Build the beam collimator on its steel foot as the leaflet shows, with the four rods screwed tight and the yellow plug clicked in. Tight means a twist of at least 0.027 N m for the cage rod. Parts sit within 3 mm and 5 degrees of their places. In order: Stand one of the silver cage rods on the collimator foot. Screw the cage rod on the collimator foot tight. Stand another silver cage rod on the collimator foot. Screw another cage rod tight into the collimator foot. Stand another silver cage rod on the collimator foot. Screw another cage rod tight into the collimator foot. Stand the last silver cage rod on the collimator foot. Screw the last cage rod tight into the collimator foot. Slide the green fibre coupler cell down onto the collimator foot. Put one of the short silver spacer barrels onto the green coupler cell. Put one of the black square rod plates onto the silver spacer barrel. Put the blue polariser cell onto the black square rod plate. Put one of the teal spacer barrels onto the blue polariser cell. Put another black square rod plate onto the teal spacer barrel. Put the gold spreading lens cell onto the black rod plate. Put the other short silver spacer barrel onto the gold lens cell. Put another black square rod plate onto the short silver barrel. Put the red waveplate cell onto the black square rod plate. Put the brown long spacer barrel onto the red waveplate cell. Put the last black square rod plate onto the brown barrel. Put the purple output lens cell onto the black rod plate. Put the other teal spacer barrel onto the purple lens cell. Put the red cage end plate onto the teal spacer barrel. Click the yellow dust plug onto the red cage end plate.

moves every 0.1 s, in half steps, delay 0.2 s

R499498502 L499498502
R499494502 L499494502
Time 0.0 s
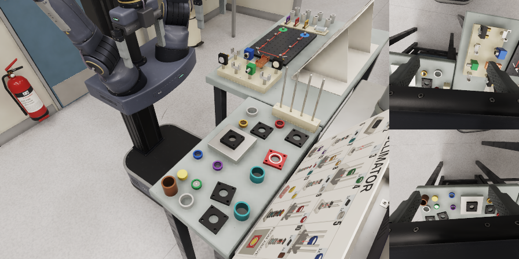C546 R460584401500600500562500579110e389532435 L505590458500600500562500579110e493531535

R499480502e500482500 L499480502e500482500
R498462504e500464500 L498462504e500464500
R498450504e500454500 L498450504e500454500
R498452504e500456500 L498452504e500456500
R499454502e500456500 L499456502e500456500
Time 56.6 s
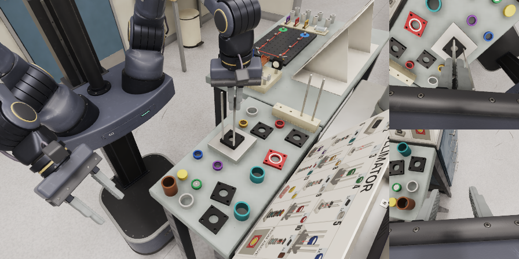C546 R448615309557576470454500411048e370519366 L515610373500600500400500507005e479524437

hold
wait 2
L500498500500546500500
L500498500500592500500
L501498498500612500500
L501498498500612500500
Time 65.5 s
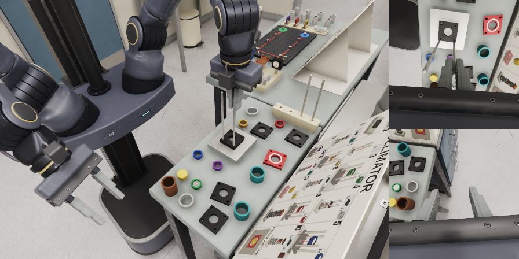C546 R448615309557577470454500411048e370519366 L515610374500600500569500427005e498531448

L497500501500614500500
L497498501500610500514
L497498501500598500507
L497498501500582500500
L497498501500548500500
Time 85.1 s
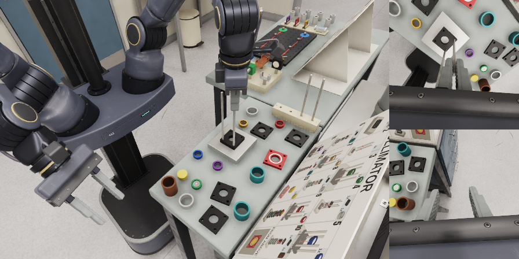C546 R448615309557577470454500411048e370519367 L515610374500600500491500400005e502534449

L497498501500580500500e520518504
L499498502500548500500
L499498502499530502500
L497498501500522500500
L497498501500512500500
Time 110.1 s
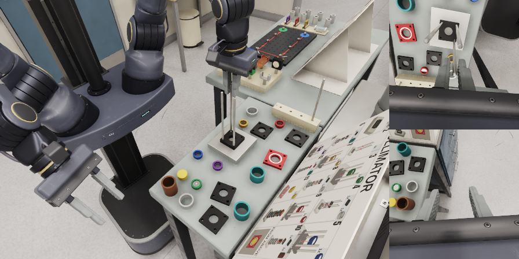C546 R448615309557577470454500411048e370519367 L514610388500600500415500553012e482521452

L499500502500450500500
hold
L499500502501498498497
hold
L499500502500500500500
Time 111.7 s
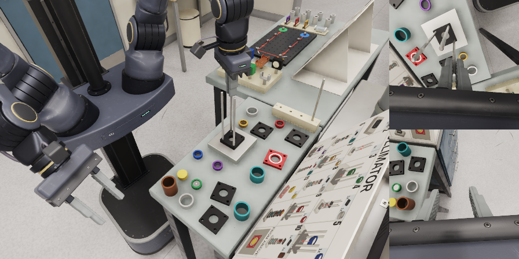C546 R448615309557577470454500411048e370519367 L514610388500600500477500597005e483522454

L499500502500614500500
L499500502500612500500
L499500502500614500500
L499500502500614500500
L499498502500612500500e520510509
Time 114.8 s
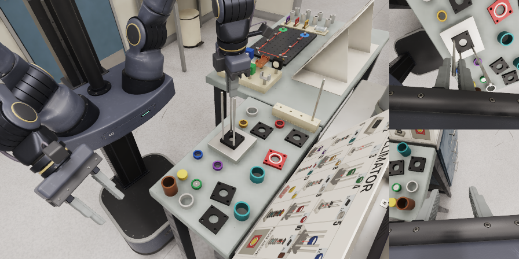C546 R448615309557577470454500411048e370519367 L514610388500600500537500407011e494527460

L499498502500386500500
L497498501500388500500
L497500501501388498500
L499500502501386498500
L499498502500388500500
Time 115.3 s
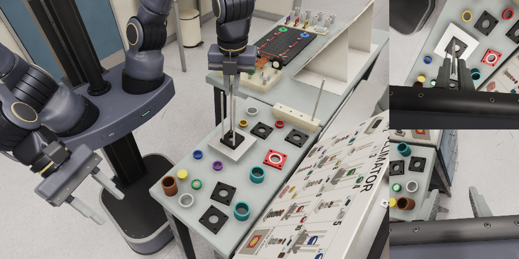C546 R448615309557577470454500411048e370519367 L514610388500600500599500486011e491525458

L499498502500386500500
L497498501500388500500
L499500502500388500500
L499500502500390500500
L499498502500386500500
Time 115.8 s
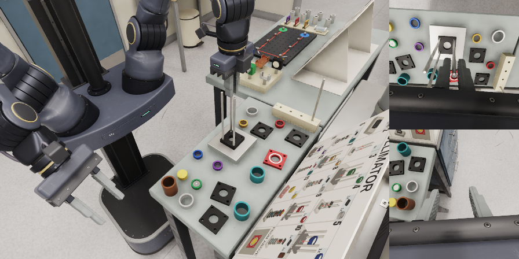C546 R448615309557577470454500411048e370519367 L514610388500600500562500578011e487523456

L497498501501388498500
L499498502501388498500
L498500504498386499500
L498498504498388499500
L497498501500388500500
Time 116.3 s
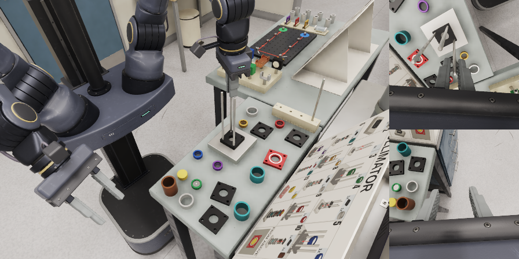C546 R448615309557577470454500411048e370519367 L514610388500600500462500593011e484522453

L498498499500390500496e493498491
L499500502500402500500
L499500502500416500496
L499498502500450500500
L499498502501484498497
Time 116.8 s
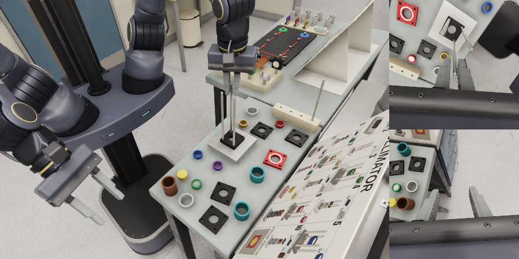C546 R448615309557577470454500411048e370519367 L514610388500600500402500521011e481521452

hold
L499498502500500500500
hold
hold
L499498502500546500500
L499498502500594500500
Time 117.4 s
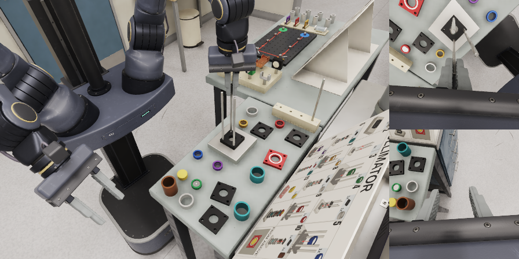C546 R448615309557577470454500411048e370519367 L514610388500600500400500506005e480520451

L499498502500614500500
L499498502500614500500
L499498502500612500500
L499498502500610500500
L499498502500614500500
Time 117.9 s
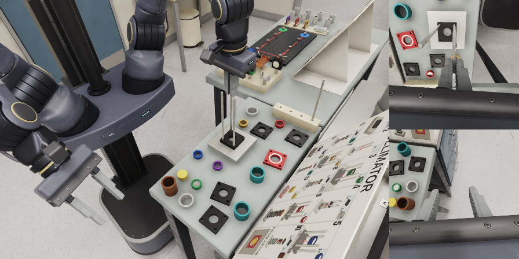C546 R448615309557577470454500411048e370519367 L514610388500600500439500579005e482521453

L499498502500612500500
L499498502500614500500
L499498502500614500500
L499498502500612500500
L499498502500614500500
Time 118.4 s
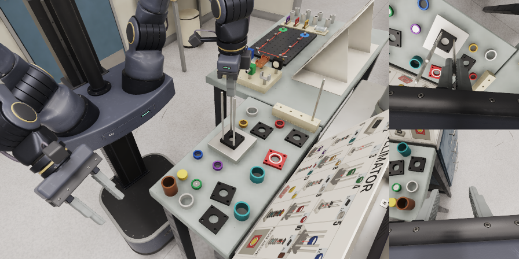C546 R448615309557577470454500411048e370519367 L514610388500600500538500592005e486523455

L499498502500612500500
L499498502502612501500
L499498502500612500500
L499498502500612500500
L499498502500614500500e520512509
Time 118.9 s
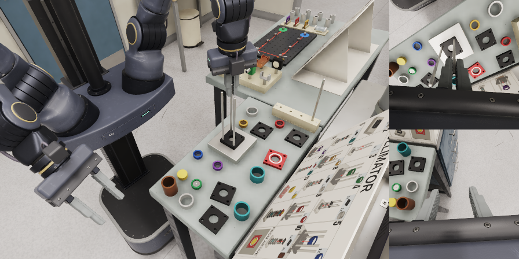C546 R448615309557577470454500411048e370519367 L514610388500600500599500513005e489524457

L499498502500612500500
L499498502500614500500
L499498502500612500500
L499498502500610500500
L499498502500614500500
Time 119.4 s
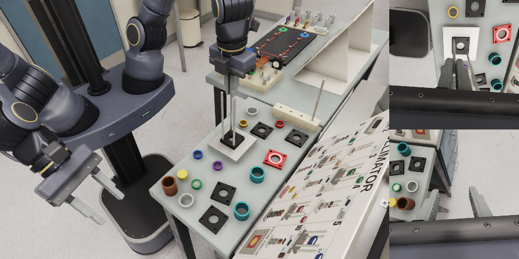C546 R448615309557577470454500411048e370519367 L514610388500600500560500420005e493527459

L499498502500614500500
L499498502500610500514
L499498502500600500506
L499496502500582500500
L499498502500550500500
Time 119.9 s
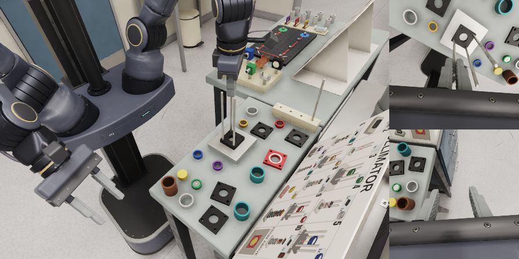C546 R448615309557577470454500411048e370519367 L514610388500600500471500404005e497529461

hold
hold
L497498501
hold
hold
hold
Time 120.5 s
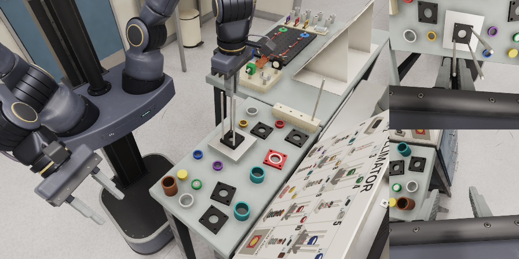C546 R448615309557577470454500411048e370519367 L514610388500600500437500422011e499530462

L499498502500454500500
L499498502500408500500
L497498501500388500500
L497500501500386500500
L499500502500388500500
L497498501500388500500
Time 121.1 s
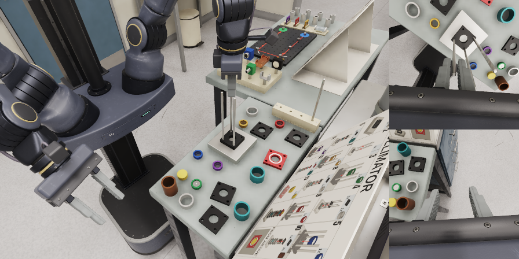C546 R448615309557577470454500411048e370519367 L514610388500600500496500400011e496528461

L497498501500386500500
L499498502501388498500
L498498504501386498500
L497498501500388500500
L499500502500388500500
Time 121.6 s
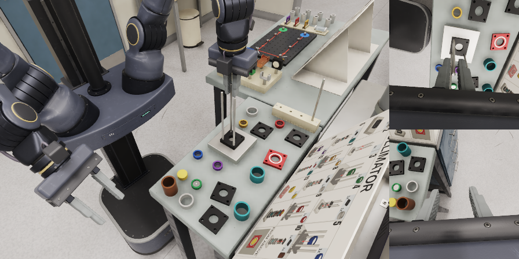C546 R448615309557577470454500411048e370519367 L514610388500600500585500447011e492526458

L499500502500386500500
L499498502500386500500e493496495
L499498502500388500500
L499498502500388500500
L497498501500390500500
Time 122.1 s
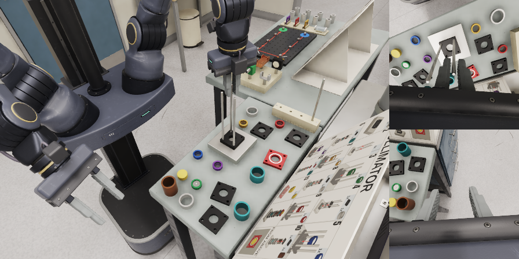C546 R448615309557577470454500411048e370519367 L514610388500600500593500538011e489524457

L497498501500386500500
L499500502500388500500
L499500502501388498500
L499498502501386498500
L498498504500388500500
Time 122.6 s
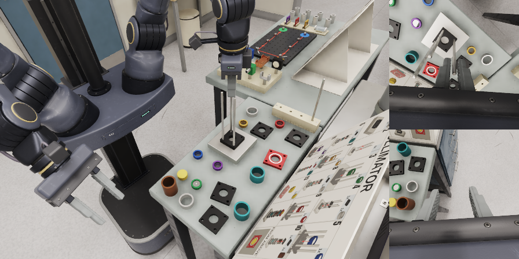C546 R448615309557577470454500411048e370519367 L514610388500600500504500600011e485523455

L499498502498386499500
L499500502500386500500
L497500501500392500489
L499498502501400498500
L497498501500416500500
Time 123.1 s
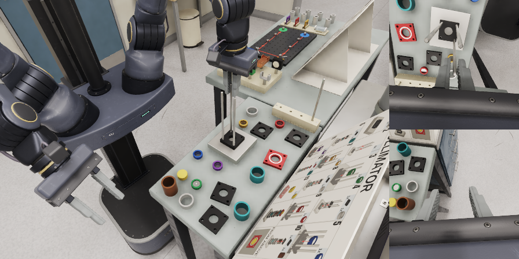C546 R448615309557577470454500411048e370519367 L514610388499600500415499553011e482521452

L499498502500452500500
hold
hold
L499498502500500500500
hold
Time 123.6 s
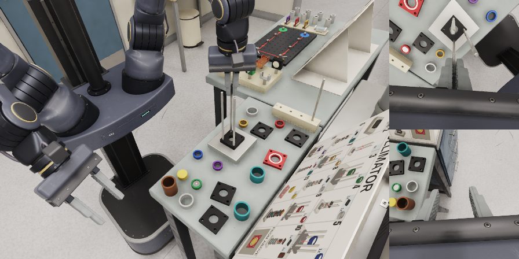C546 R448615309557577470454500411048e370519367 L514610388500600500400500507005e479520451

hold
L499498502500546500500
L499498502500592500500
L499498502500610500500
L501498503500614500500
L501498503500612500500
L499498502500612500500
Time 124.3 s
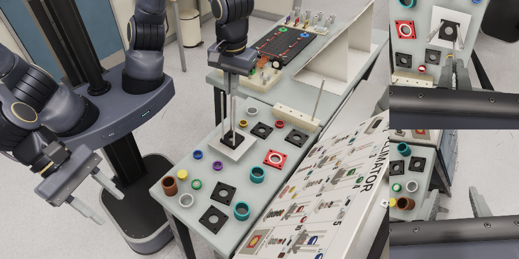C546 R448615309557577470454500411048e370519367 L514610388500600500424500565005e481521452

L499498502500612500500e521508511
L501498503499612502500
L501498503499614502500
L499498502500612500500
L499498502500614500500
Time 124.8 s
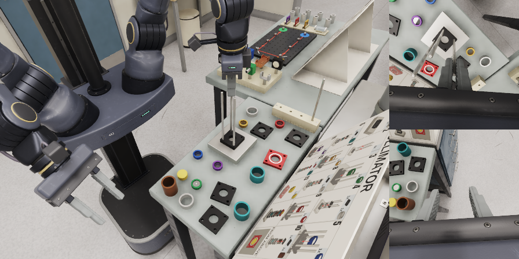C546 R448615309557577470454500411048e370519367 L514610388500600500518500598005e486522455

L499498502500612500500
L500498500500614500500
L500498500500612500500
L499498502500612500500
L499498502500612500500
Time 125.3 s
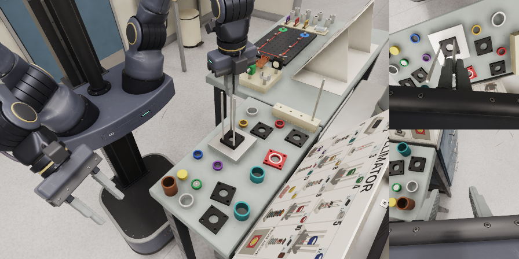C546 R448615309557577470454500411048e370519367 L514610388500600500595500533005e489524457

L499498502500612500500
L499498502500614500500
L499498502500612500500
L499498502500614500500
L499498502500612500500
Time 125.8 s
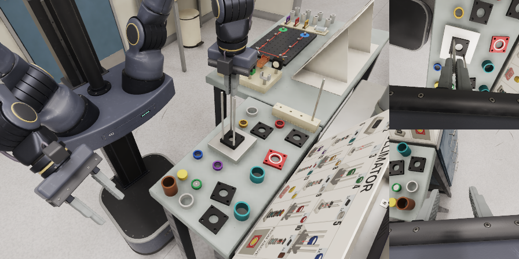C546 R448615309557577470454500411048e370519367 L514610388500600500576500435005e492526459

L499498502500614500500
L499498502500614500500
L499498502500614500500
L497498501500612500500
L497498501500608500500e523516508
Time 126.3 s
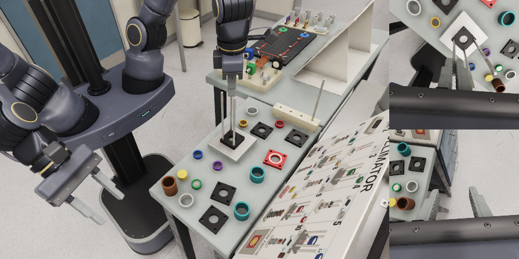C546 R448615309557577470454500411048e370519367 L514610388500600500492500400005e496528460

L499498502500582500500
L499498502500548500500
L499498502500530500500
L499498502500522500500
L498498504500512500500
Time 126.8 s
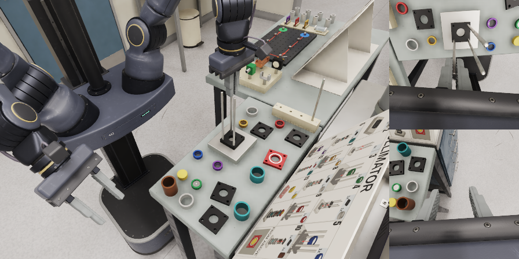C546 R448615309557577470454500411048e370519367 L514610388500600500421500439005e500531462

L498498504500506500500
hold
hold
L499498502500500500517
hold
hold
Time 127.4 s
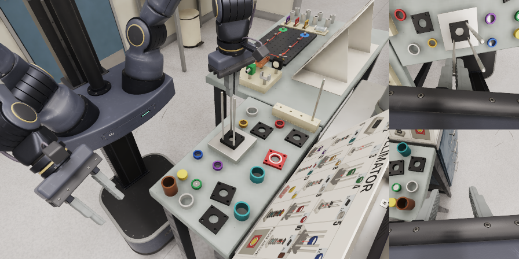C546 R448615309557577470454500411048e370519367 L514610388500600500416500446005e501531462

hold
hold
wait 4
L497484503500480500500
L497468503500460500500
L499450502500438500500
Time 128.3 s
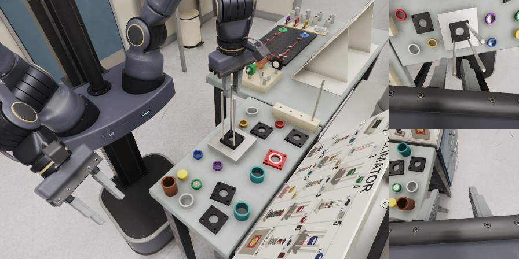C546 R448615309557577470454500411048e370519367 L514610388500600500416500446022e501531462

L502440501500418500500
L510446502500406500500
L522460505501398498500
L536480507502394501500
L547496507500394500500
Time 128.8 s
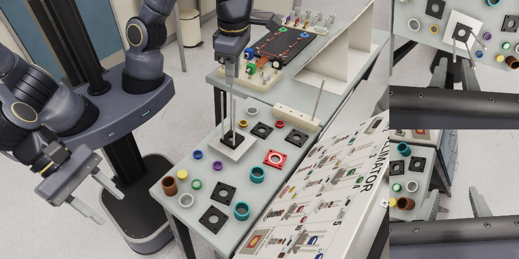C546 R448615309557577470454500411048e370519367 L515598388500600500463500407022e495527463

L551506508500396500500
L551506508500396500500
L551506508501396498500
L553506509501394498500
L551508508500394500500
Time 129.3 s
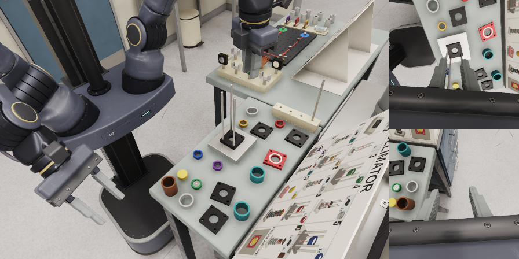C546 R448615309557577470454500411048e370519367 L528597389499600500556500417022e495527460

L551506508500396500500
L553506509500396500500
L551506508501396498500
L551506508501394498500
L551506508500396500500
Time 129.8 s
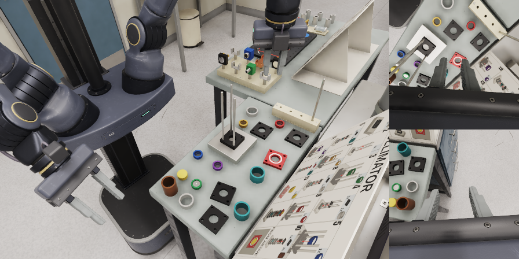C546 R448615309557577470454500411048e370519367 L541599391499600500600501491022e497530455

L553506509500396500500
L553506509501392498500e521522476
L551506508501394498500
L553506509501394498500
L551506508499396497500
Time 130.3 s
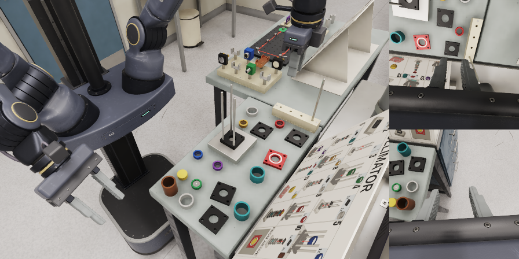C546 R448615309557577470454500411048e370519367 L556601393500600500554500584022e501534448

L551506508498396499500
L546506509500406500500
L541506506500414500500
L534504506501428498500
L526502506501446498500
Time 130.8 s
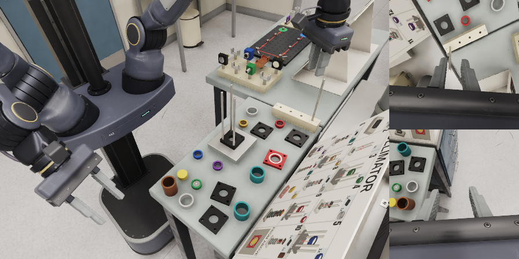C546 R448615309557577470454500411048e370519367 L571603394499600500463500593022e507542440

L516500504498464499500
L510500502498478499500
L504498502500490500500
hold
hold
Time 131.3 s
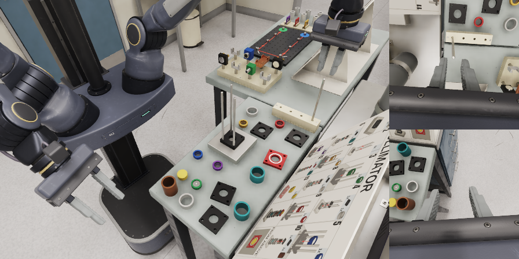C546 R448615309557577470454500411048e369519367 L577604395500600500426500567022e510547436

hold
hold
L496500500
hold
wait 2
L497510501
